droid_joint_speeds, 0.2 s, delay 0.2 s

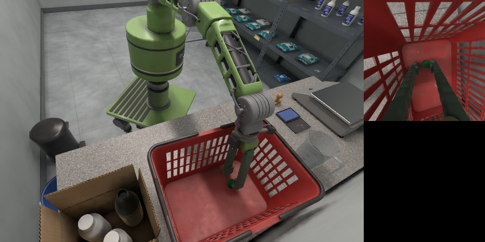R joints 48 76 37 0 55 -90, 637 -628 51, 13 -15 -98, 65 -73 20, 41. Torso joints 105. Camera 502 -974 696, -16 63 -76, 94 33 8

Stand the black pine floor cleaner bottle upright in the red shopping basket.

[0.10, -0.38, 0.17, 0.02, 0.20, -0.06, 0.69, 0.000]
